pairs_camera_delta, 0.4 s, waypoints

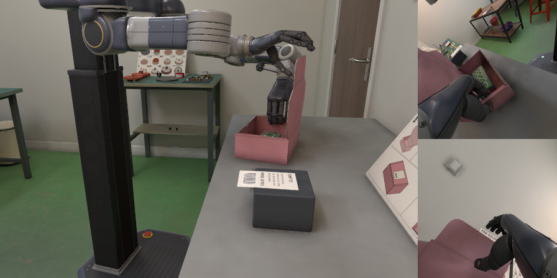R 255 -224 917, 73 68 -11, 55 -67 -49, 75, tips 15 2 124, 21 92 126, 4 92 125, -13 92 121, -27 93 108. L 225 -64 1116, 1 95 32, 45 -29 85, 5, tips 16 -40 122, 21 -59 125, 4 -60 124, -12 -58 121, -28 -59 109. Base. Camera 1158, -1 -95 -32

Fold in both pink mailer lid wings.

R: position x=+3 y=+10 z=+2 rotation rx=-0.8 ry=+0.2 rz=-0.7 grip=-5 thumb thumb_x=+0 thumb_y=+6 thumb_z=+0 index index_x=+0 index_y=-2 index_z=+0 middle middle_x=+0 middle_y=-2 middle_z=+0 ring ring_x=+0 ring_y=-2 ring_z=+0 little little_x=+0 little_y=-1 little_z=+0 | L: position x=+0 y=+4 z=+1 grip=-5 thumb thumb_x=+2 thumb_y=-22 thumb_z=-10 index index_x=-1 index_y=+15 index_z=-6 middle middle_x=+0 middle_y=+5 middle_z=-2 ring ring_x=+0 ring_y=+4 ring_z=-2 little little_x=+0 little_y=+2 little_z=+0 | base forward=+0 left=+0 turn_left=+0.0
